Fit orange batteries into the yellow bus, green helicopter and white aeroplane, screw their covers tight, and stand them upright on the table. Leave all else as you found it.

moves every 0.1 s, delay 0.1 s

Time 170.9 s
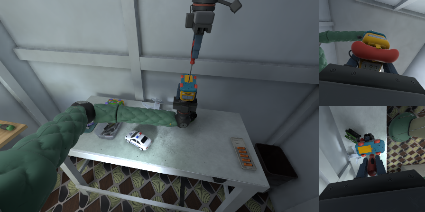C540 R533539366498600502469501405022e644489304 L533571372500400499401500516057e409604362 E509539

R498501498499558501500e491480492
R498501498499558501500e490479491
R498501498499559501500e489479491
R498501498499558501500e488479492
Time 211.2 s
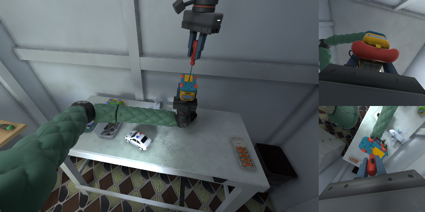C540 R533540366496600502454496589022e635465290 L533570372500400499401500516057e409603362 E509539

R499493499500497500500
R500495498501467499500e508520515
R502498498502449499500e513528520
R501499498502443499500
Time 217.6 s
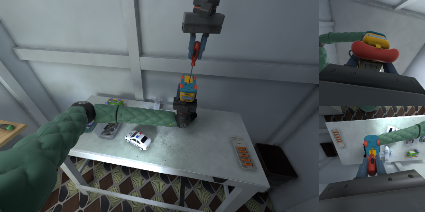C540 R533541365497600503402496520022e643481299 L533572372500400499401500516057e409604362 E509539

R498502499499551501500
R498502499498551501500e487481495
R498502500498551502500
R498502500499547501500e485482495
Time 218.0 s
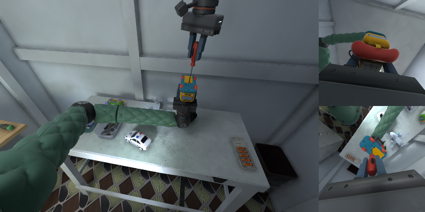C540 R533541365497600503442496582022e639472294 L533572372500400499401500516057e409604362 E509539

R499502500499531501500
R499502499
R500503499500503500500
hold
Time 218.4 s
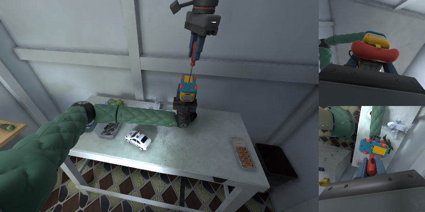C540 R533541366497600503466496594022e637468292 L533572372500400499401500516057e410604362 E509539

R499502499
R499501499
R499494498
R500487498500499499500
R505477498501494499500e500500499
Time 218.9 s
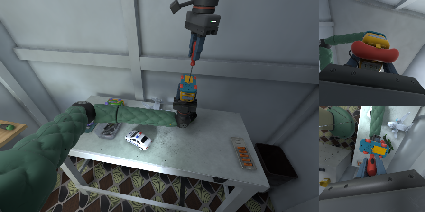C540 R533539366497600503467496594022e637468291 L533571372500400499401500516057e409604362 E509539

R512474498502486499500e507504497
R526488499504470498500e523519498
R540506500505455496500e536534499
R546516500506450494500e540540497
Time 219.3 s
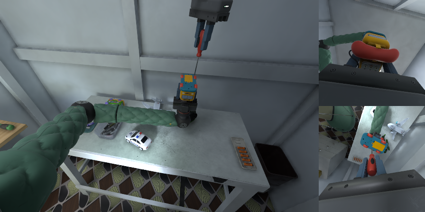C540 R541533366498600506438494578022e647474288 L533571372500400499401500516057e410604362 E509539

R547517500506447493500e539541495
R542520499505447491500e534539495
R536524499505447490500e529537495
R527531500504448488500e522535500
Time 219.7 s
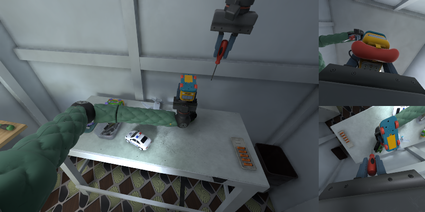C540 R560542366501599514401499511022e662490282 L533571372500400499401500516057e409604362 E509539

R521537500503448487500e518533503
R519542501503448486500e516532502
R518543501504449486500e516531500
R518544500503448485500e516531499
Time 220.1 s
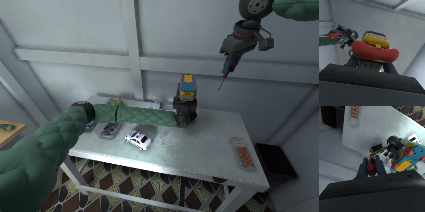C540 R570559367506597522423518439022e671503281 L533571372500400499401500516057e409604362 E509539

R518542499502449484500e514529498
R518543499502448483500e512528497
R517541500502450483500e512525495
R517542500501450482500e511523495
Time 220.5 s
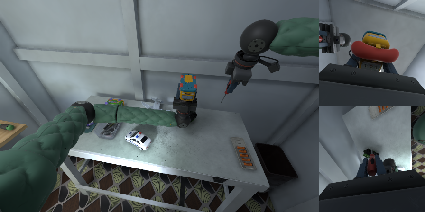C540 R578579367508595531492531405022e677514277 L533571372500400499401500516057e409604362 E509539

R517543500501451480500e510523496
R518544500502451478500e509522496
R516543498503453478500e508520495
R515548493506455476500e509522493
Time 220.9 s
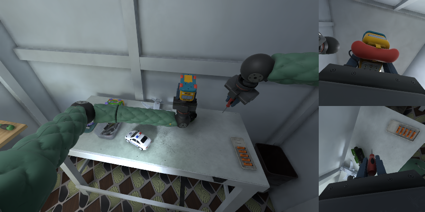C540 R586598368510591539565524428022e682522274 L533571372500400499401500516057e409604362 E509539

R512551487511461477500e511527490
R508549481515471480500
R503544477518480484500
R499538476520488488500
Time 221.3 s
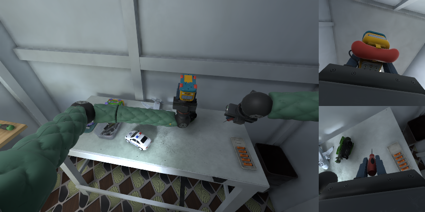C540 R591620362513579560596505472022e687535268 L533571372500400499401500516057e408604362 E509539

R496534474521493491500
R495530474521497494500
R494531472523499495500e500544508
R493530472524500496500
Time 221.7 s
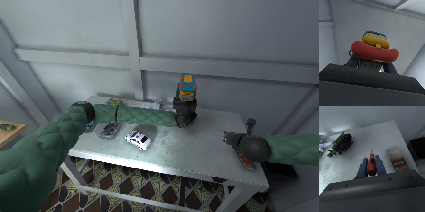C540 R590635351515555582598499482022e688554268 L533571372500400499401500516057e408604362 E509539

R492530471524500496500e492547518
R493530469524500495500e486546525
R493532468524499495500e483548525
R493535470523499496500e480552524
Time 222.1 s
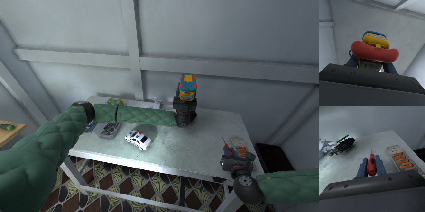C540 R588649338518522596598499482022e683575276 L533571373500400499401500516057e408604362 E509539

R495535476518500497500e481550516
R496533485511500498500e488542503
R498523494504500499500e496527492
R499511498e499513493
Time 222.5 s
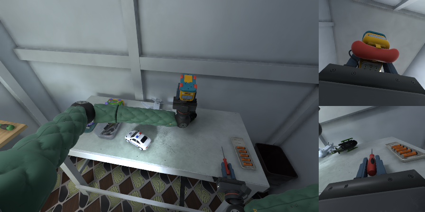C540 R586665329518500598598500482022e678593278 L533571372500400499401500516057e409604362 E509539

R499502499e500502499
hold
hold
hold
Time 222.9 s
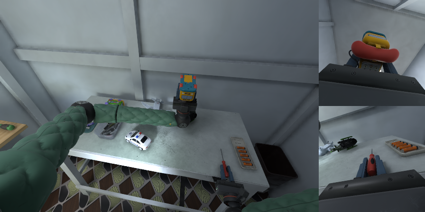C540 R586667329518500598598500482022e678594278 L533571373500400499401500516057e409604362 E509539

hold
R500498500
hold
hold
hold
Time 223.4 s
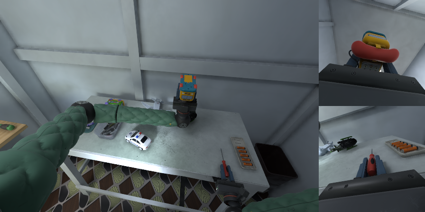C540 R586666329518500598598500482022e678593278 L533571372500400499401500516057e409604362 E509539

R499500499
R498502499e500506495
R498504499501500500500e501509492
R498504499e501509492
R498503499e500506496
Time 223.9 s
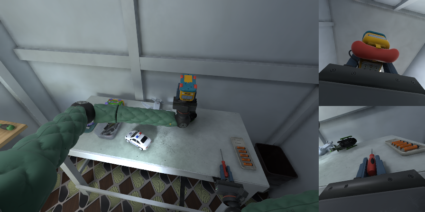C540 R586668329518500598598500482022e679597275 L533571372500400499401500516057e409604362 E509539

Re500503498
hold
R499499500
hold
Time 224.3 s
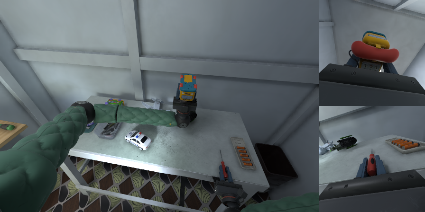C540 R586669330518500598598500482022e679598274 L533571373500400499401500516057e409604362 E509539

R499499499500500500520
hold
hold
hold
hold
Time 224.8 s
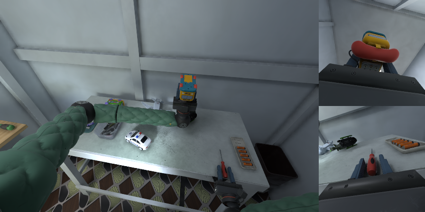C540 R586669329518500598598500482042e678598274 L533571373500400499401500516057e409604362 E509539

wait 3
R499484500e509496485 L497503504493503504500
R499468502498500501500e517493466 L495509510484506508500
R501457511490500502500e523484453 L493515516476509513500
R503452521483500503500e523471460 L492519520470511516500
